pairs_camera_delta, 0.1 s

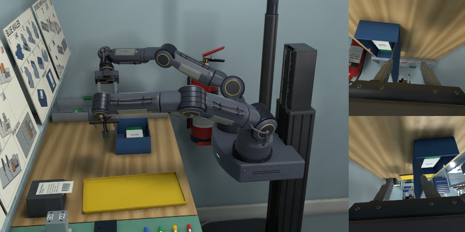R -310 -99 2110, 9 88 -47, 99 -4 12, 62. L -270 31 1782, -9 32 94, -99 4 -11, 62. Base. Camera 1641, 0 -93 -37

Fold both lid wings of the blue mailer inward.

R: position x=+7 y=+2 z=-4 rotation rx=-0.3 ry=+0.2 rz=+0.1 | L: position x=+8 y=-1 z=+7 rotation rx=+0.3 ry=-0.2 rz=+0.0 grip=+1 | base forward=+0 left=+0 turn_left=+0.0
